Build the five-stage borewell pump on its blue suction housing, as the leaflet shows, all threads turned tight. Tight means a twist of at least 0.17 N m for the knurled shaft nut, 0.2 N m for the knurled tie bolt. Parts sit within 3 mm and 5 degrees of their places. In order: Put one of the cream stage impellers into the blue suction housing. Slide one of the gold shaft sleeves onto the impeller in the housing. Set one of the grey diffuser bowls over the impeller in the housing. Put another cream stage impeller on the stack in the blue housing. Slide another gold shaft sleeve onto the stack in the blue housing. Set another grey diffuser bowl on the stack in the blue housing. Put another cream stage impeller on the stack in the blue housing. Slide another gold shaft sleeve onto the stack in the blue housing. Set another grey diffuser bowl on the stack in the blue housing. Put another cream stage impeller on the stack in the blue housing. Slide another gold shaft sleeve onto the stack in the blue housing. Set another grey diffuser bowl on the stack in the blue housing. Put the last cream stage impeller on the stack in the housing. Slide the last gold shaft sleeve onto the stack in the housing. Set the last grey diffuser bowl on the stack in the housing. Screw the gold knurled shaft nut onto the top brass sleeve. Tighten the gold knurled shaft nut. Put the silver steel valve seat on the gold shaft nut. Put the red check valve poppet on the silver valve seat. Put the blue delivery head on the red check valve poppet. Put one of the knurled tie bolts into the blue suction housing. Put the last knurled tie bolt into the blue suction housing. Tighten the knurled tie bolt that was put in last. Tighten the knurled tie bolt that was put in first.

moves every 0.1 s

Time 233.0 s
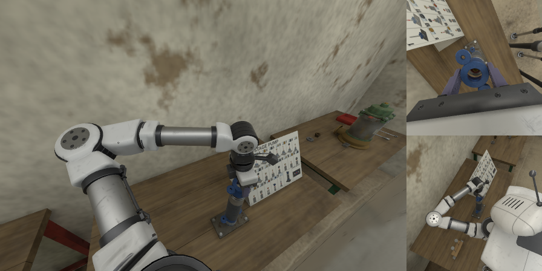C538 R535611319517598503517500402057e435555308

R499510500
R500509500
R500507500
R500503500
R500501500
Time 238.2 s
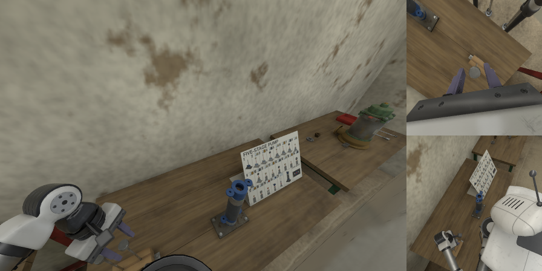C538 R445623279530595493477500403043e419577194

R500500500500500500460
R500500500500500500460
hold
hold
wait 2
R500485500
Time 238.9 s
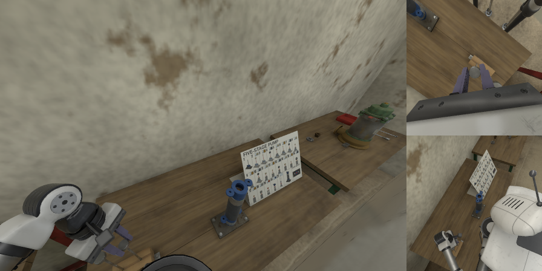C538 R445623279530595493477500403025e419577194

R500469500
R501454501
R505448503e500469506
R518451509e497466514
R532458516500499500500e495463522
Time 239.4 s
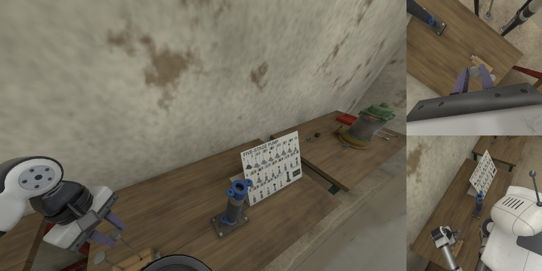C538 R448602280530595493477500403025e418565197

R542464520e493464529
R544465520500499500500e496462531
R544466520500499499500e498463533
R544465521500498499500e495471539
R544465521e492479547
